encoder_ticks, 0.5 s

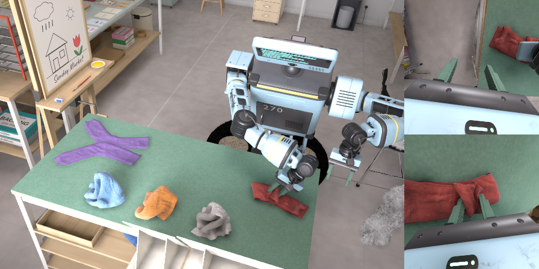R joints 111 -15 -99 61 -100 108 -107, 483 51 840, 2 -47 -88, 5 -88 47, 34. L joints -37 116 70 127 91 -79 53, 440 278 958, 19 -3 -98, -16 -99 0, 64. Torso joints 388. Base. Camera 1631 71 2019, -75 -23 -63, -32 95 4
3312,1878,923,2739,905,3273,826,34,1625,3368,2846,3497,3084,1149,2656,64,388,0,0,2048

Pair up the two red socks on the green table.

3303,1857,975,2713,867,3310,812,40,1627,3368,2847,3497,3085,1148,2656,64,387,0,0,2048
